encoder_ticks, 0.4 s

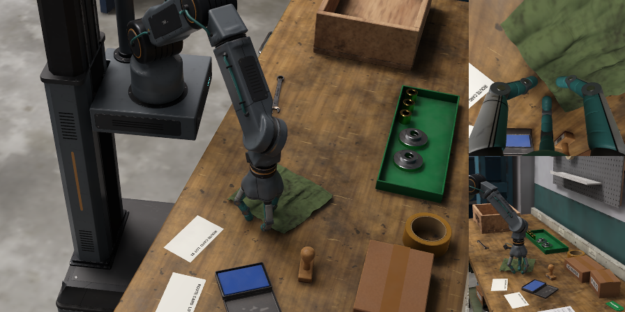R joints 53 44 91 -14 52 -61, 391 -434 15, 0 0 -100, 99 -10 0, 36, tips 0 -26 147, 22 13 146, -22 13 146. Torso joints 492. Camera 478 -1716 1316, -9 75 -65, 99 13 1
2647,2549,3086,1892,2644,1357,36,0,-26,147,22,13,146,-22,13,146,492

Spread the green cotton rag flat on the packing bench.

2640,2544,3091,1890,2644,1366,36,0,-26,147,22,13,147,-22,13,147,492
